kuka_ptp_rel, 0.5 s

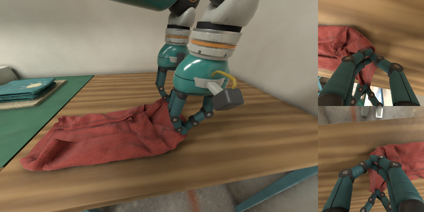R joints 83 46 -79 116 79 -77 -9, 368 -60 80, 3 8 -100, -12 99 8, 0, tips 0 -6 145, 12 5 147, -12 4 148. L joints 90 17 -76 64 -96 88 -9, 495 -32 81, -2 7 -100, 28 -96 -7, 0, tips 0 6 145, 12 -4 148, -12 -5 147. Torso joints 483. Base. Head 0 36. Camera 196 0 255, 81 0 -58, 0 -100 0

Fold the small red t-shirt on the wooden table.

R: PTP_REL {A1 6.77, A2 -4.49, A3 2.86, A4 -2.58, A5 6.76, A6 -4.04, A7 2.69}
L: PTP_REL {A1 2.21, A2 8.12, A3 2.43, A4 8.89, A5 2.79, A6 3.88, A7 -0.44}
